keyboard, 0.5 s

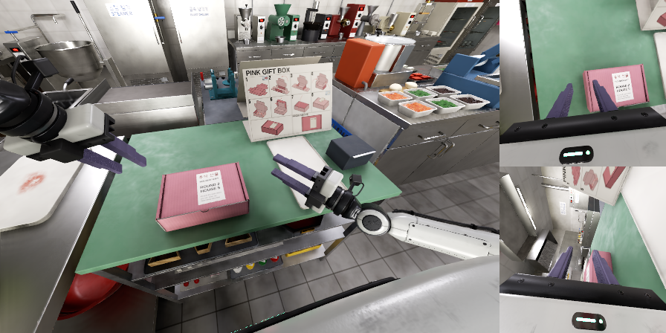R 83 357 351, -75 0 66, 0 100 0, 50. L -295 287 287, 7 91 40, 96 -17 23, 50. Base. Head -15 46. Camera 478, 0 72 70, 100 0 0

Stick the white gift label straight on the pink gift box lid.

esc
